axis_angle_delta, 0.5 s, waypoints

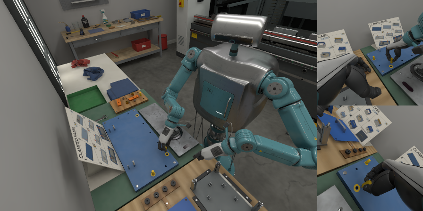R 486 -29 57, 5 0 -100, 99 16 5, 6, tips 15 36 124, 24 57 125, 5 57 125. L 408 151 136, -10 -49 -86, -98 19 1, 36, tips 15 -12 124, 15 -82 125, 6 -44 74. Base. Camera 803 399 828, -43 -63 -65, -79 61 -7

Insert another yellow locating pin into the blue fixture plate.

right position: 0.1 0.2 -0.4; rotation: 0.98 -0.19 -0.02 0.3; gripper: 0.0; thumb: -0.1 1.2 -0.4; index: -0.2 -0.5 -0.2; middle: 0.0 -0.9 -0.4
left position: 0.0 0.0 0.0; gripper: 3.6; thumb: 0.0 0.0 0.0; index: 0.0 0.0 0.0; middle: 0.0 0.0 0.0
base: 0.0 0.0 0.0
